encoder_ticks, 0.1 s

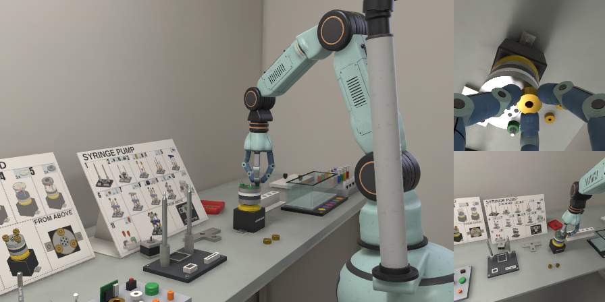R joints 18 9 112 3 53 169, 396 -123 1058, 0 0 -100, -99 14 0, 18, tips 0 -17 146, 15 8 146, -14 8 146. Torso joints 290. Base. Camera -259 1156 1340, 51 -85 -13, -86 -52 1
2247,2148,3319,2080,2648,3973,18,0,-17,146,15,8,146,-14,8,146,290,0,0,2048

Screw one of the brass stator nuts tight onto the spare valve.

2247,2148,3320,2080,2647,3988,21,0,-20,146,17,10,146,-16,9,146,290,0,0,2048
